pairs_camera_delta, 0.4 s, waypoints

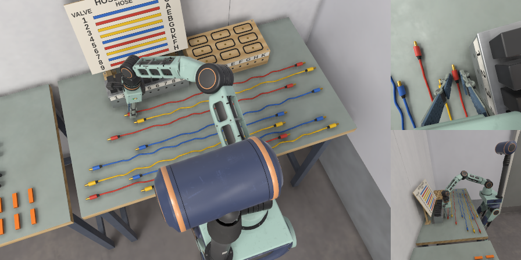R -271 -82 1476, -16 51 84, -32 -83 45, 26. Base. Camera 1295, -3 -45 -89

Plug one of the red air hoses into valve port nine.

position x=+0 y=+3 z=+5 rotation rx=+0.1 ry=+0.0 rz=+0.0 | base forward=+0 left=+0 turn_left=+0.0
